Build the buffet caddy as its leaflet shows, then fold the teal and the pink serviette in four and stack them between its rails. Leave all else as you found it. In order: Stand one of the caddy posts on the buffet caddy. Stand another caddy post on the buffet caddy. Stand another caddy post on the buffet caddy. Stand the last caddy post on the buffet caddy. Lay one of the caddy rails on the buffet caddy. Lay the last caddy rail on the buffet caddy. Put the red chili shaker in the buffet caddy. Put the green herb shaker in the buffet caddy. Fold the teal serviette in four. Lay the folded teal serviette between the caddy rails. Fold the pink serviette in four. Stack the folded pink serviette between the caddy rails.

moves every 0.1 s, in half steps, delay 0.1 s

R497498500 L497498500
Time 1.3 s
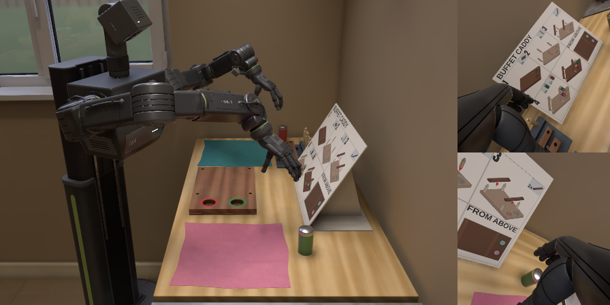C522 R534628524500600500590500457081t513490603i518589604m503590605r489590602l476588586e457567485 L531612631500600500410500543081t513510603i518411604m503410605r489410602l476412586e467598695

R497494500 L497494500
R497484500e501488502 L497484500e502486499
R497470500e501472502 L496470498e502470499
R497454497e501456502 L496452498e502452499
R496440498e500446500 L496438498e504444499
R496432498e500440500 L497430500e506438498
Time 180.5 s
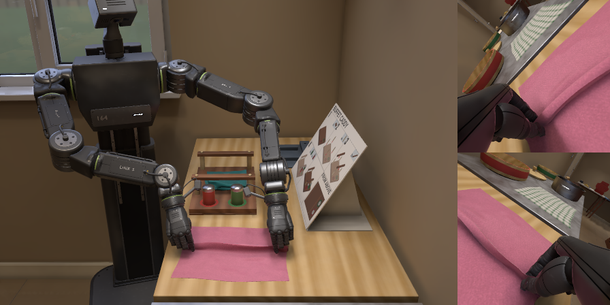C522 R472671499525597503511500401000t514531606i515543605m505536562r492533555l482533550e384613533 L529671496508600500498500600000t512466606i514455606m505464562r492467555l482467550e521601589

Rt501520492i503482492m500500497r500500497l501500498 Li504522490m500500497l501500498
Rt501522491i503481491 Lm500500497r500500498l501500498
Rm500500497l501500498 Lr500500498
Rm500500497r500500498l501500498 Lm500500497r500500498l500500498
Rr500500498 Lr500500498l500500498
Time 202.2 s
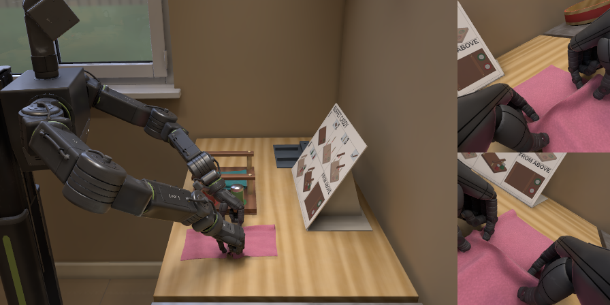C522 R499671496498597526600500508009t514521605i513549605m505536562r492534556l482533550e436589434 L499671521495595468401500517010t513477605i513446606m505463562r492467556l482468550e439617603

R498504501t499505500i500495500 Lt499494499i501509499
Rt499507499i501494499 L497506503t499494500i501508499
Rt499507499i501494498 Li501506499
Rt499507499i501494498 Lt500495500i501506499
Rt499503499i500497499 Lt499493499i501506498
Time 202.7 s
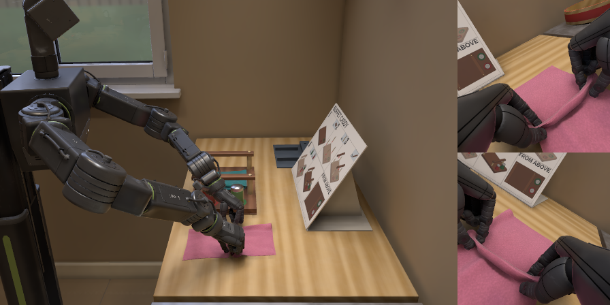C522 R499671496498597526600500508000t514527605i515542605m505536562r492534556l482533550e436589434 L498671521495595468401500517000t513471605i514456606m505463562r492467556l482468550e439617603

Rt499508498i500494498r500500499 Lt499497499
Rt500515495i502487495m500500497r500500497l500500498 Lt499496499i500503499
Rt501520493i503483492l501500498 L500504503t500489497i501509497m500500499r500500499l500500499
Ri503483492 Lt501482494i503515494m500500497r500500497l501500498
R498502501t501521492i503482491m500500497r500500498l501501498 Lt502479492i504520491
Rr500500498 L500506503t501479492m500500497l501499498
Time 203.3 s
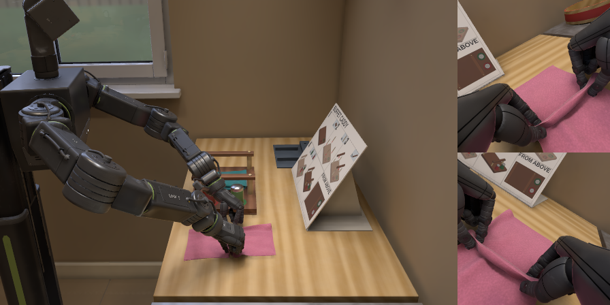C522 R499671496498597526600500508000t514528605i515540605m505536559r492534553l482533548e436589434 L499671521494595468401500517000t514469605i514456606m505463561r492467554l482468549e439617603

Rm500500497r500500498l500500498 Lm500500497r500500498l501500498
Rm500500497r500500498l500500498 Lr500500498
Rr500500498 Lm500500497r500500498l500500498
Rm500500498r500500498l500500498 Lr500500498l500500498
Rm500501498r500501498 Lm500500498r500500498
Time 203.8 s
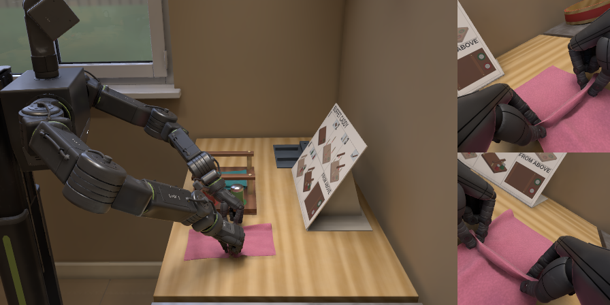C522 R499671496498597526600500508000t514528605i514540605m505536555r492534550l482534545e436589434 L499671521494595468401500517000t513469605i514456606m505463556r492467551l483467546e439617603

Rl500501499 Lm500500498r500500498l500499498
R498500501l500501499 L498502501m500500498
R498492501r499501499 L498494501m500499498r500499498
R498480501l500501499 L498482501l500499499
R498466501 L498466501
R497456500r500501499 L498454501i504520491r499499499
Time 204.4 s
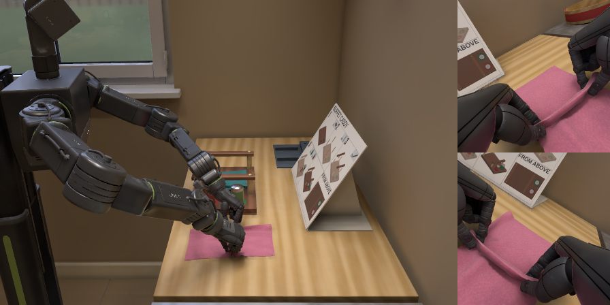C522 R499670496498597526600500508000t514528605i514540605m505537553r491536547l482535543e435589433 L499670521494595468401500517000t513469605i514456606m505462553r492466548l482466543e439617603

R496452501 L497450503
R496456501 L497456503r499499500
R498470501 Lr500499500l500499500
R498484501 L498484501
Lr500499499
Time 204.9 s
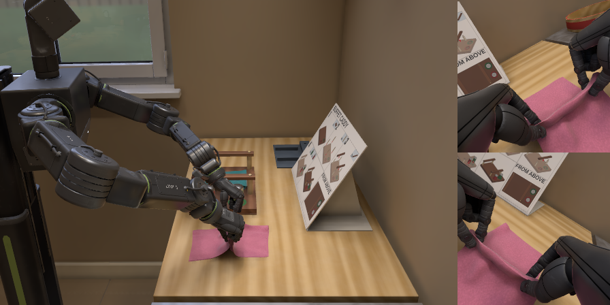C522 R499662496498597526600500508000t514528605i514540605m505537553r492536547l482535542e433585431 L499662521495595468401500517000t513469605i514457606m505462553r491465547l482465543e441613605

hold
hold
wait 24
R497478503499496498500 L498478501502504499500
R497454503496492498500 L498456501504508499500
R497424503495490497500 L498426501506510498500e518452506
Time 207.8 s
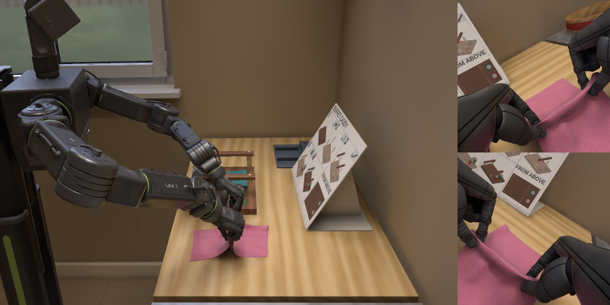C522 R499661496498597526600500509000t514528605i514540605m505537553r492536547l482535542e433585431 L499661521494595469402500518000t513469605i514457606m505462553r491464547l482464543e441613605

R497404503493488498500 L496404501507512496500
R497386503493488498500 L496386501507512496500
R498376504493486498500e482458492 L496374501510512496500
R498368504493486498500e483460493 L498366501509512498500
R500366506493486498500e485456495 L500364503510512496500
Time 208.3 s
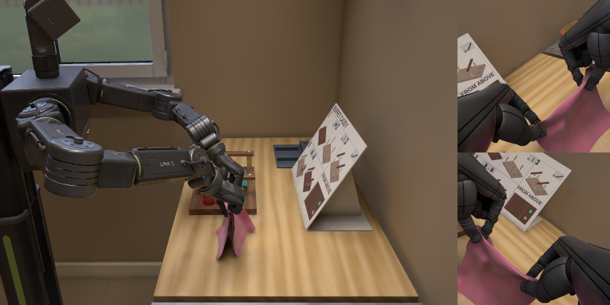C522 R499641496498598521599499517000t514528605i514540605m505537553r492536547l482535542e429578428 L499641521494596474403501525000t513469605i514457606m505462553r491464547l482464543e445602607

R503368516493486498500 L502366514507512496500
R507374533493486498500 L508374530507512496500
R518392561492488499500 L517394559507514496500e502438533
R528416587492488499500 L529418586509514498500
R536446609493488498500 L537448608509514498500
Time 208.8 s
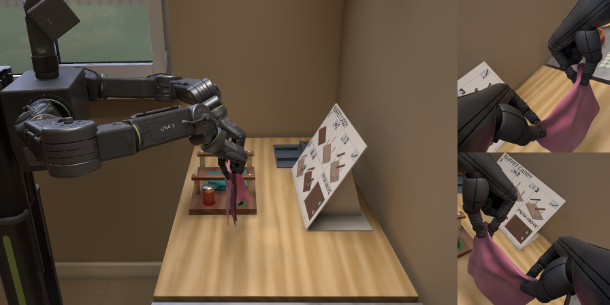C522 R501616501497599516597499526000t514528605i514540605m505537553r492536547l482535542e429570430 L501617526495598480406502533000t513469605i514457606m505462553r491464547l482464543e447588609

R541470621493488498500 L542472619509514498500
R542488625495488497500 L543488624509514495500
R542496628493490495500 L543494627509514495500
R542500628493490495500e577478613 L544498628509514495500
R543500629493490495500e570480621 L544498628510512496500
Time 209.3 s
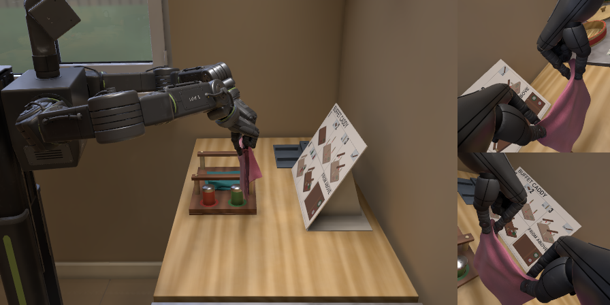C522 R509611525497599511594499534000t514528605i514540605m505537553r492536547l482535542e445561446 L510612549496599486409502542000t513469605i514457606m505462553r491464547l482464543e444585622

R543500629495488497500 L544500628510512496500
R544498628495488497500 L544500628510512496500
R544500628495490497500 L544500628507514496500e485498532
R543500627493490495500 L543500627507514496500e487496525
R543502627493490495500 L543500627509514495500e493490517
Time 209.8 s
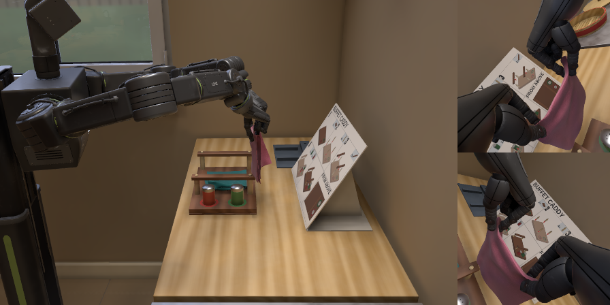C522 R519611553497600505591500541000t514528605i514540605m505537553r492536547l482535542e459559476 L520612577497600493414501552000t514469605i514457606m505462553r491464547l482464543e440585632

R543500627493488495500 L543500627509514495500
R543504627493488495500 L543502627509512495500
R545508622493490495500e502544659 L545508622509512495500
R540536605e496558649 L542536607
R536566582e490576630 L535566583506506498500
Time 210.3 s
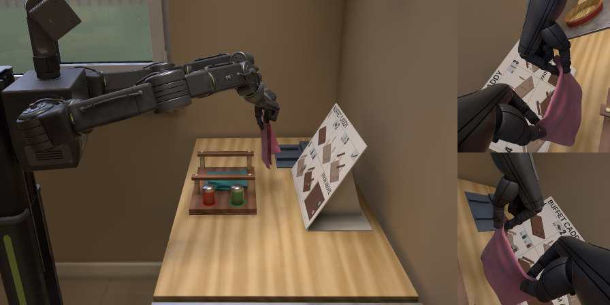C522 R528611575498600500588501548000t514528605i514541605m505537553r492536547l482535542e463563500 L528612599499600498419500559000t514469605i514457606m505462553r491464547l482464543e440583633

R523600549e495590586 L522598553
R508616522500500497500e499600538 L505614524
R474614504e510580487 L472610508
R439598497e513554454 L438594501
R404566499 L402562503
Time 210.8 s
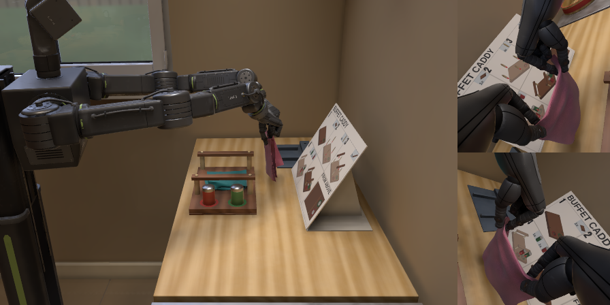C522 R530630585499600500587501549000t514529605i514541605m505537553r492536547l482535542e462578515 L531631608499600499420500560000t513469605i514457606m505462553r491464547l482464543e440590630

R381540500 L378536502
R371532500 L367530502
R371540498 L368540500
R381560497 L377558501
R390576498e501526486 L387574500
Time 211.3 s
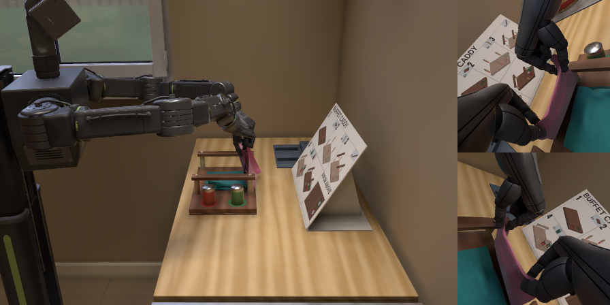C522 R507639586501600500588499548000t514529605i514541605m505537553r492536547l482535542e464580503 L508641609501600500420501560000t514469605i514457606m505462553r491464547l482464543e423599651

R398584498 L397582499
R405584497 L404582499
R415576499 L415574499
R426566497 L425564499
R442554497 L441550498
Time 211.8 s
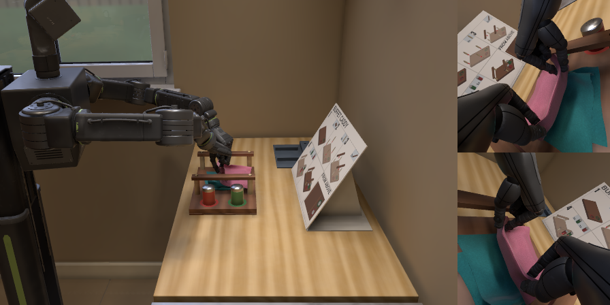C522 R489654586500600500588500548000t514529605i514541605m505537553r492536547l482535542e464586502 L489656610500600500420500560000t514469605i514457606m505462553r491464547l482464543e408604661

R455542497t501520493 L453538498
R470528496t500514495i502490495m500500502r500500501l500500501 L470522496t500486495i502512495m500501502r500500501l500501501
Rt499502499i499505500m500500505r500498505l501498504 L483512496t500500498i500497499m500500505r500501505l501502504
Rt498493500i498515501m500501506r500497506l501498506 Lt499509499i499487500m500501509r500503506
Rt499491500i498516500m500500505r500498506 Lt499512499i499486499r500502506l500501503
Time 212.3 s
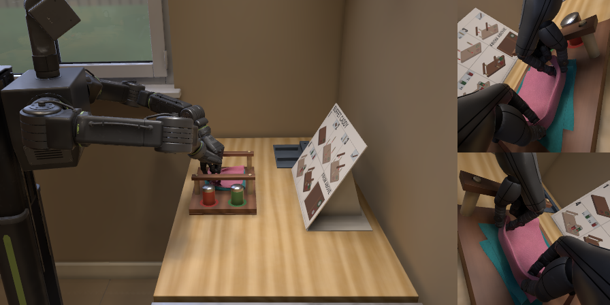C522 R482661586500600500588500548000t514530604i514544605m505537556r492535550l482534545e464591503 L482662610500600500420500560000t514468604i514455605m505463556r492465550l482466545e402606664

Rt499491500i499513500l500499503 Lt499511500i499487500
Rt500496500i500506500m500500502r500500503l500499502 Lt500505500i500495500r500499503l500500501
Ri500501500 Li500499500r500500502l500500501
Rm500500501l500500501 L497498497l500500501
R496498498 L495498497t500499500l500500501
R493498498m500499501 L490498498l501501502e500492503
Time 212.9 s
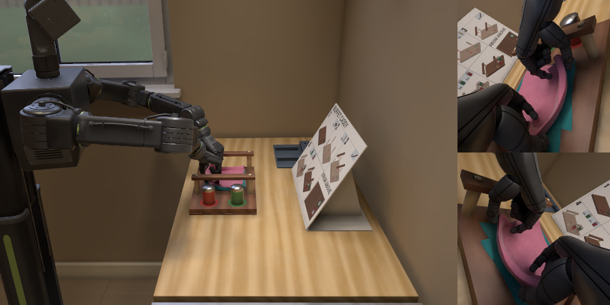C522 R482661586500600500588500548015t513521604i513558605m505538561r492533555l482532550e464592503 L482662610500600500420500560014t513480604i513442605m505463562r492467555l482467548e402606664

R486498499 L486498499
R480494499t500497500i500503500 L480494499t500503500i500497500
R475482498m500500501e501488502 L476480500
R475464498e503476500 L475462498t500504500i500496500
R480434499t500493500i500507500e505456496 L482432500t500508500i500492500
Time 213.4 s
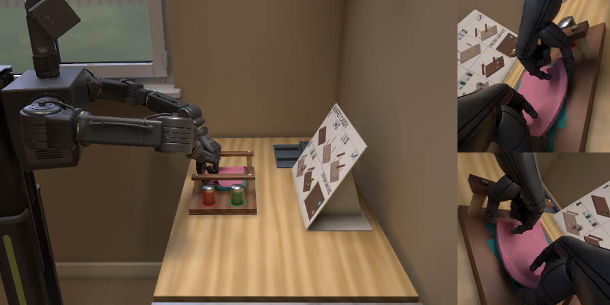C522 R479660586500600500588500548018t513518604i513560605m506537562r492534556l482533550e464591503 L479661610500600500420500560017t513481604i513440605m505463562r492467556l482468550e400604665

R486404496t500490500i500510500e505444488 L487404500t500510500i500490500
R490370485e505422475 L491370511e497470508
R485346471e501402462 L486348523e483446520
R468338451e491364450 L471340546
R454344437e477344443 L457344563
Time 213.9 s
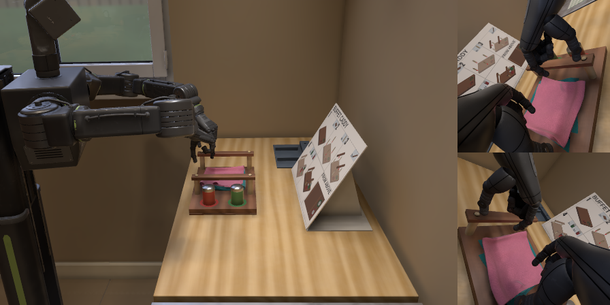C522 R476638584500600500588500548032t512509604i513570605m506537563r492534556l482533550e465579499 L477639612500600500420500560032t513491604i513429605m505463562r492467556l482468550e397598668

R447368432e466348445 L452366567
R452396441e464380452 L456394559
R468434459e474428467 L472432538
R483466477e486464481
Re493484492
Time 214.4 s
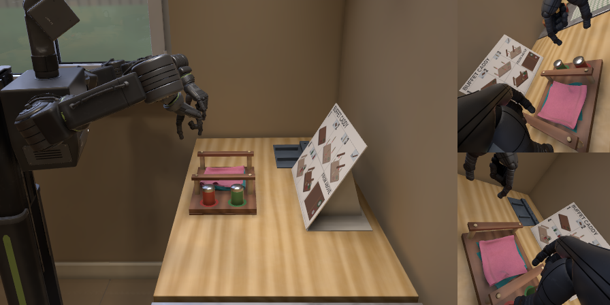C522 R467616573500600500588499548033t512508604i513570605m506537563r492534556l482533550e460553489 L469617624500600500420500560033t513492604i513429605m505463562r492467556l482468550e387587673

L498496501
hold
hold
R497498497
hold
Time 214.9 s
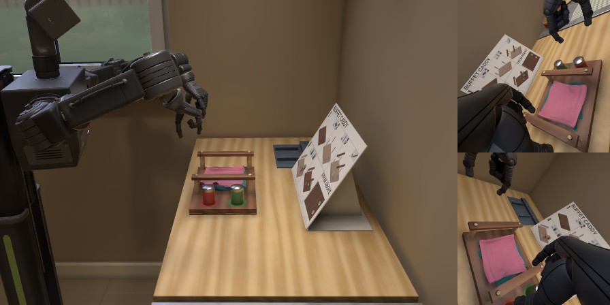C522 R467615573500600500587500548033t512508604i513570605m506537563r492534556l482533550e459551488 L469616624500600500420500560033t513492604i513429605m505463562r492467556l482468550e386586673

hold
hold
hold
hold
hold
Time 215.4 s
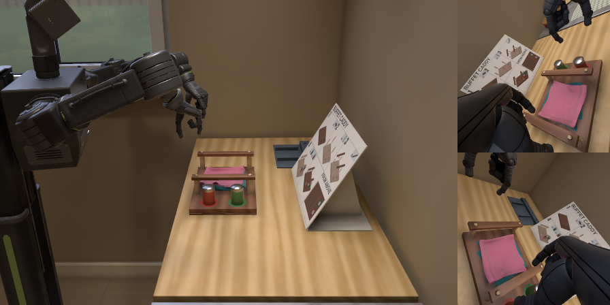C522 R467615573500600500588500548033t512508604i513570605m506537563r492534556l482533550e459551488 L469616624500600500420500560033t513492604i513429605m505463562r492467556l482468550e386586673

hold
hold
hold
hold
hold
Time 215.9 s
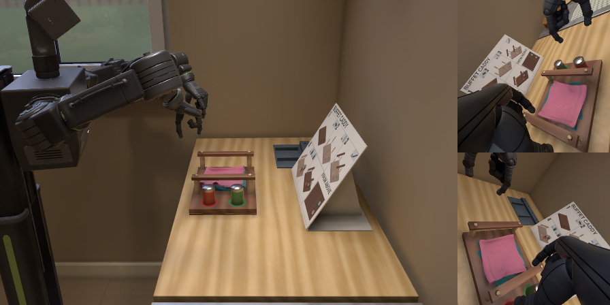C522 R467615573500600500587500548033t512508604i513570605m506537563r492534556l482533550e459551488 L469616624500600500420500560033t513492604i513429605m505463562r492467556l482468550e386586673

done
